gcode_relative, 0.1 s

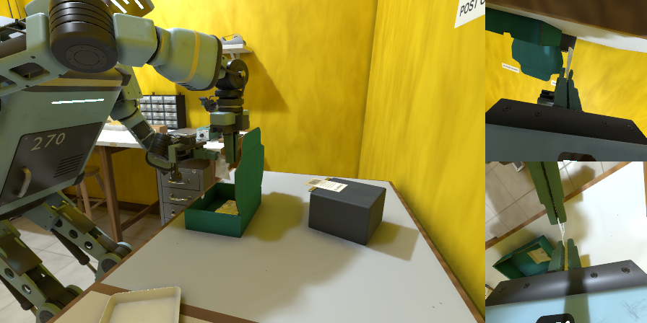R 581 48 852, 1 0 -100, 33 94 1, 7. L 527 67 851, 94 -34 0, 34 94 0, 2. Base. Camera 763 -614 1028, -22 94 -26, 97 22 0

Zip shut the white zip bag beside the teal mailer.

T1 G91 G1 X-5.2 Y2.4 Z-0.7 A0.0 B0.0 C0.0 S8.7
T2 G91 G1 X0.0 Y0.0 Z0.0 A0.0 B0.0 C0.0 S0.0
